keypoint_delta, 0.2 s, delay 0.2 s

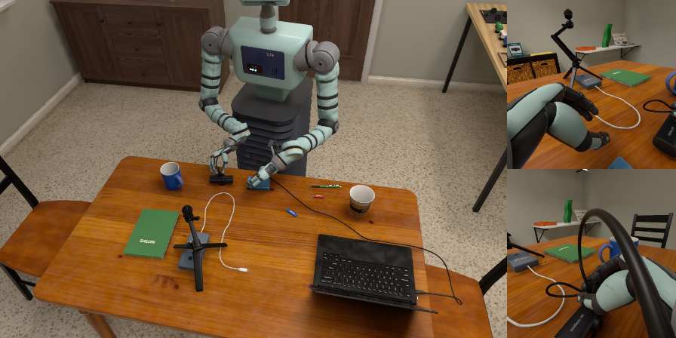R -185 1087 1114, 2 63 -78, -97 -17 -16, 5, tips 14 30 103, 17 46 104, 4 50 105. L -51 1069 1041, -68 72 16, 38 16 91, 29, tips 13 -18 104, 18 -59 105, 3 -60 105. Base. Camera 1151, -3 69 72, 100 4 0

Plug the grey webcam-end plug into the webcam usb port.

R501502500495501500505503501t500510496i500495498m500495498 L500500500502501504499499496t500500500i500500500m500500500 B500500500
